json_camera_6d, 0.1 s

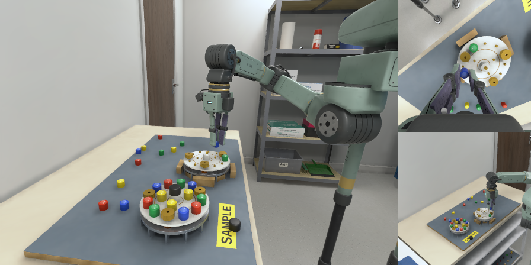R 53 21 662, -3 96 29, -67 19 -72, 17. Base. Camera 315, 2 -96 -28
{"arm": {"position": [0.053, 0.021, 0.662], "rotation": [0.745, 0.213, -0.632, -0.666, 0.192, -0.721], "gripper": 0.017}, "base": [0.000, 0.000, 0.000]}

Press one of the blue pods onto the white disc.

{"arm": {"position": [0.058, 0.030, 0.666], "rotation": [0.750, 0.201, -0.630, -0.661, 0.198, -0.724], "gripper": 0.000}, "base": [0.000, 0.000, 0.000]}
